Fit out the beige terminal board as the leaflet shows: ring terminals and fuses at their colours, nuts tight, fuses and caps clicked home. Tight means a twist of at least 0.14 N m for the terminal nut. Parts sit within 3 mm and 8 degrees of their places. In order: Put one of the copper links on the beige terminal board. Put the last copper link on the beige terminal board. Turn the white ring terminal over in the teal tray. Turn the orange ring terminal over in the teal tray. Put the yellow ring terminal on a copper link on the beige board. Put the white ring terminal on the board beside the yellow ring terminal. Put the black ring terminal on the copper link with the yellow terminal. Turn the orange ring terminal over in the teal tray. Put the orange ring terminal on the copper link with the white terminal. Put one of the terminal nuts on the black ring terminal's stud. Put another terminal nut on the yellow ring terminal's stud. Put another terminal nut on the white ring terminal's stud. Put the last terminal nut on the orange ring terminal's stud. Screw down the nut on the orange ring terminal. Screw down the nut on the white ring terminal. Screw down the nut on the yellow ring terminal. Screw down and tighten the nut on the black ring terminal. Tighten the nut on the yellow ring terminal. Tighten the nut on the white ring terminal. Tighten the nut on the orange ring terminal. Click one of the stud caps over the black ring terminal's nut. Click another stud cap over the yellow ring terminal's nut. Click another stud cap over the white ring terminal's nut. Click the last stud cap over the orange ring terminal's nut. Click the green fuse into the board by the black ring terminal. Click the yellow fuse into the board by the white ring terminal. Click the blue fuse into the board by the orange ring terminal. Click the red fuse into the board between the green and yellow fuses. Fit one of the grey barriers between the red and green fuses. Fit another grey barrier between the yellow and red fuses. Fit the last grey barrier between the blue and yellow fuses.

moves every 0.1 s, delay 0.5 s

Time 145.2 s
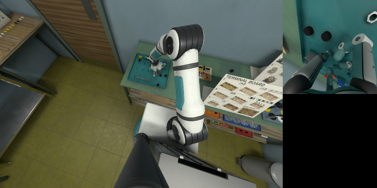C569 R545701384534593514435513575020t500500647i525492608m516522608r484522608l474492608e538562315

R496500490504518509500t500497501
R495500491504525506500
R493500492502525506500
R493499493500522507500
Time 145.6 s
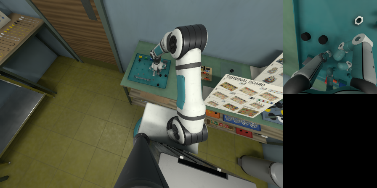C569 R544701382521598501441512580020t500500647i525492608m516522608r484522608l474492608e542563316

R493499493500522507500
R493499494500524506500
R493500495500528503500
R492500496500530501500
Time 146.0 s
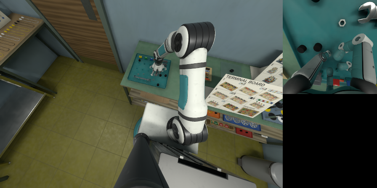C569 R542702378509600501465502594020t500500646i525492608m516522608r484522608l474492608e545560314

R490500496500528501500
R489499497500523500500
R489499497500514500500
R489500498t500499501
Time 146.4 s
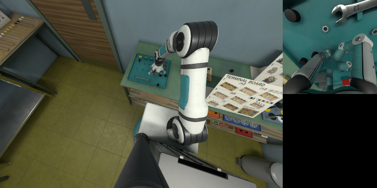C569 R538701376501600500499500600021t500499647i525492608m516522608r484522608l474492608e546558313

R490500498
R489500498500500500500t500499501
R489500499
R489499499
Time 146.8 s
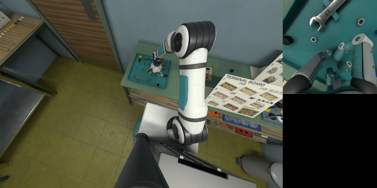C569 R534701375501600499536500593021t500499647i525492608m516522608r484522608l474492608e544558313

R489499498
R489500498
R489500499
R489500499
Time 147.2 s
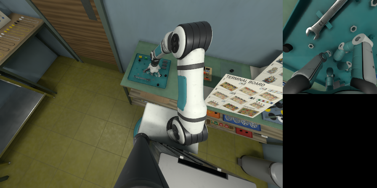C569 R529702374501600499539500592020t500500646i525492608m516522608r484522608l474492608e542559313

R489499498
R490499498
R494499499
R499497499
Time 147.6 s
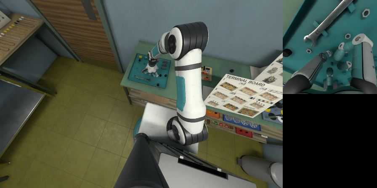C569 R524702374501600499538500592020t500500646i525492608m516522608r484522608l474492608e539559312

R502489500
R506481501t500499500
R515476505t500501499
R523475508
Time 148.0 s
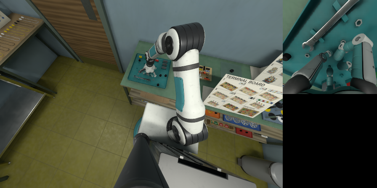C569 R520701374501600499538500592020t500500647i525492608m516522608r484522608l474492608e537559312

R522479508
R516484505
R508491502
hold
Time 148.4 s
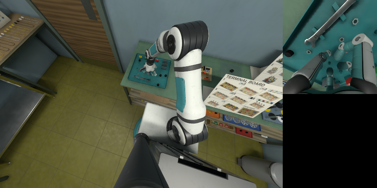C569 R521696375500600500538500592021t500498647i525492608m516522608r484522608l474492608e538557310

hold
hold
R511496499
R521492499
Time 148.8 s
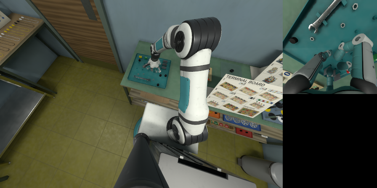C569 R529688378500600500538500592021t500499647i525492608m516522608r484522608l474492608e542553308

R523490499
R518492498
R509495498
R503498499
hold
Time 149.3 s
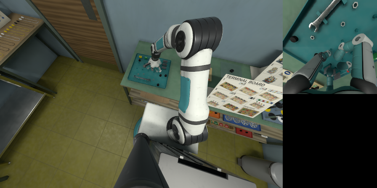C569 R531688378501600499538500592021t500499647i525492608m516522608r484522608l474492608e544553307

hold
R514499507
R527499515
R530499517
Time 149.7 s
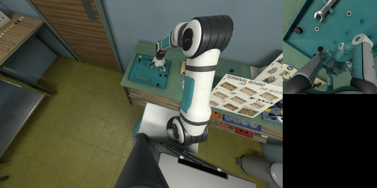C569 R538685378500600500538500592021t500499647i525492608m516522608r484522608l474492608e547550306

R524499514
R514499507
R505498502
hold
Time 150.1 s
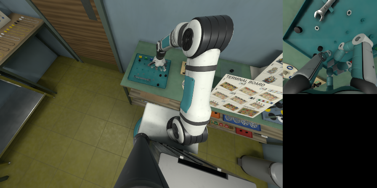C569 R540685379501600499538500592021t500499647i525492608m516522608r484522608l474492608e548551307

hold
R506499514
R511499530
R513500533
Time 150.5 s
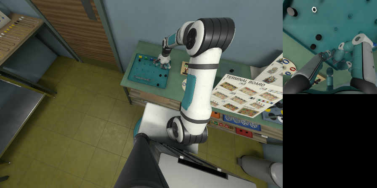C569 R550685385500600499538501592021t500499647i525492608m516522608r484522608l474492608e552554309

R511500527
R506498515501500500500
R502498504
hold
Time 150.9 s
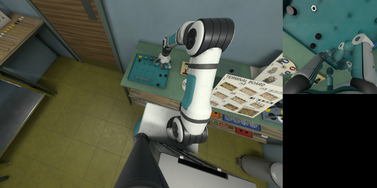C569 R551685388500600500538500592021t500499647i525492608m516522608r484522608l474492608e553555311

hold
R504499515
R508499531
R509500534
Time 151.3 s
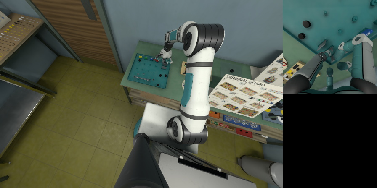C569 R555685399500600499538501592021t500499647i525492608m516522608r484522608l474492608e555562316

R507499528
R504498515
hold
R501498499
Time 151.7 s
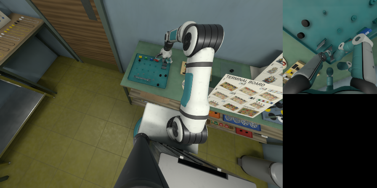C569 R555685402500600500538500592021t500499647i525492608m516522608r484522608l474492608e555564318

hold
R500499500501498500500
R495500501503486500500
R490500502505473500500
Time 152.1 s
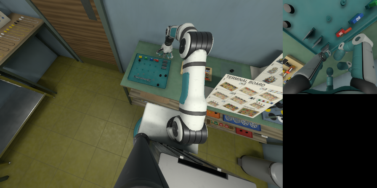C569 R558685414500600499538501592021t500499646i525492608m516522608r484522608l474492608e556574324

R486500503506463499500
R484501504507457498500
R483501504507455497500
R484501504508455496500
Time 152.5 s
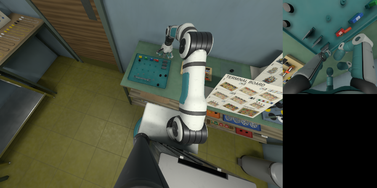C569 R558685414500600501535499594021t500499646i525492608m516522608r484522608l474492608e556573323

R483501504508455494500
R484501505508455493500
R483501505508455492500
R483500504509455490500
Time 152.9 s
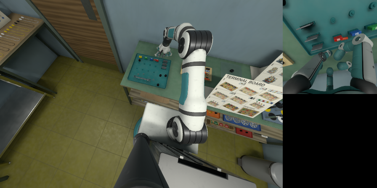C569 R552686416500600508487492599021t500499646i525492608m516522608r484522608l474492608e554571322

R484500504509456489500
R485500504508459489500
R488501503507467490500
R491500502505476493500
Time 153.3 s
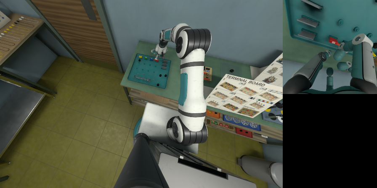C569 R545686419499598519428486567021t500499646i525492608m516522608r484522608l474492608e551569321

R496499500502488496500
R499499499501496499500
hold
hold
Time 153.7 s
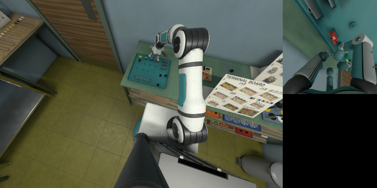C569 R538687422498595530400495508021t500499646i525492608m516522608r484522608l474492608e547568320

R509505495500501500500
R518513490
R523518487
R523519487
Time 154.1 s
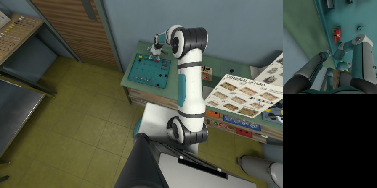C569 R535687423497594534401502485021t500499646i525492608m516522608r484522608l474492608e546568320

R515520491
R507519496
R502514499501501499500
R501509498
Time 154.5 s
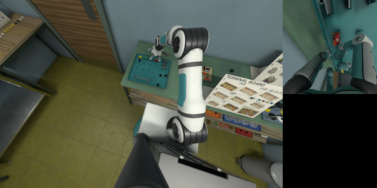C569 R539690421497594534401502486021t500499646i525492608m516522608r484522608l474492608e548568320

R500503498
hold
hold
R501501499498500498500
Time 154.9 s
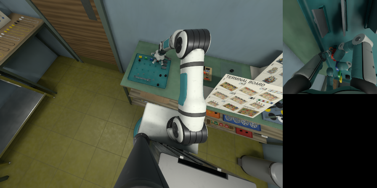C569 R545699418497594534401502486021t500499646i525492608m516522608r484522608l474492608e551570322

R502501499497501496500
R505501498500506495500t500499501
R508501496502510494500
R509500495500512493500
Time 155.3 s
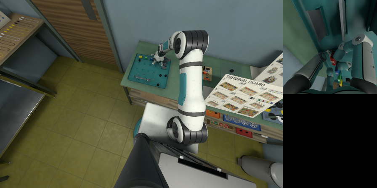C569 R545701418499594535401503487020t500500646i525492608m516522608r484522608l474492608e550572323

R509500496498512492500t500496503
R507500497501513494500t500495503
R506501496505512496500
R504501496505508498500
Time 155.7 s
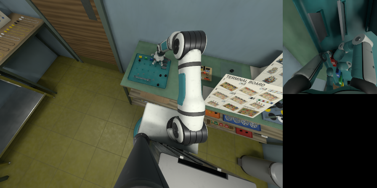C569 R547702417506594534401509492022t500503645i525492608m516522608r484522608l474492608e549572323

Rt500495503
Rt500495503
R501501499
hold
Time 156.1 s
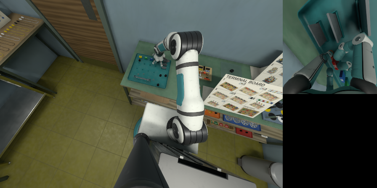C569 R550701416520593532402517510022t500502646i525492608m516522608r484522608l474492608e546573323

Rt500495502
hold
Rt500495502
hold
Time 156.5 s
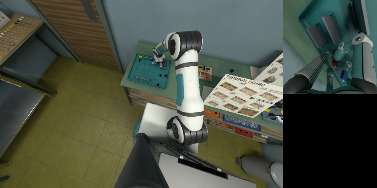C569 R550701416522591534403518515021t500501646i525492608m516522608r484522608l474492608e545572323

hold
hold
hold
hold
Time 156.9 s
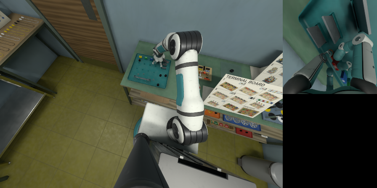C569 R550701416522591534403518515020t500500647i525492608m516522608r484522608l474492608e545572323

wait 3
R503501496501507502500
R505501493502513505500
R506501492501516507500
R507501492499517508500
R505501492497518504500
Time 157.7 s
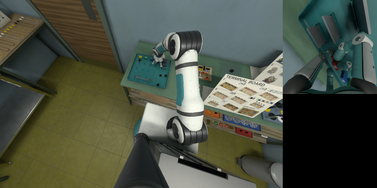C569 R550701416522591534403518515020t500500647i525492608m516522608r484522608l474492608e545572323

R503501493496517498500t500496502
R500501494496517495500
R499502494497518494500
R500502491501520497500t500497501
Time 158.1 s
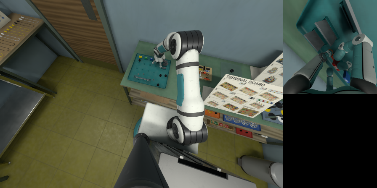C569 R551701415522592533405512530020t500500647i525492608m516522608r484522608l474492608e546572322

R500502489505521500500
R500501487506522503500
R500501488506522504500t500497502
R501501490499516505500
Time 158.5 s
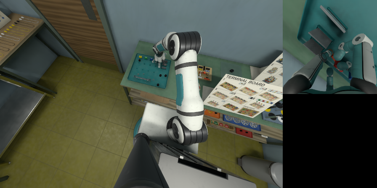C569 R553701412529593523416513552021t500499647i525492608m516522608r484522608l474492608e545574323

R501501491493509506500
R500501492492508503500
R498501492494510499500
R498501494497507498500
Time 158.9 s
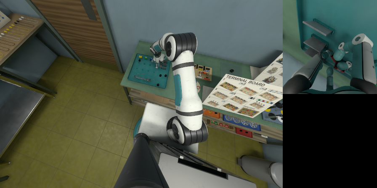C569 R552701409535592517436511576021t500499646i525492608m516522608r484522608l474492608e542575323

hold
Rt500496502
hold
hold
